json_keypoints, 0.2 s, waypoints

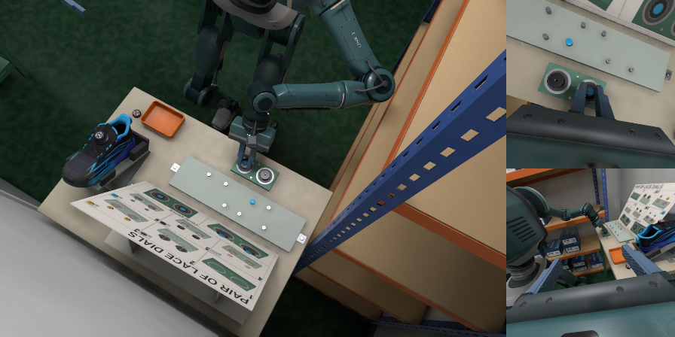R 325 -237 247, 6 97 -22, 100 -6 2, 110. L 460 280 42, 51 7 -86, 14 -99 0, 17. Base. Camera 778 473 1015, -30 -16 -94, -50 87 1
{"right": {"points": [317.0, -353.5, 273.2, 259.7, -232.8, 245.5, 389.4, -240.6, 248.1]}, "left": {"points": [398.8, 270.7, 144.5, 462.9, 261.4, 41.9, 457.8, 297.8, 41.9]}, "base": [0.0, 0.0, 0.000]}

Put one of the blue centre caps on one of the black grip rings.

{"left": {"points": [398.8, 270.7, 144.2, 463.5, 257.1, 41.5, 457.2, 302.1, 41.6]}, "base": [0.0, 0.2, 0.000]}
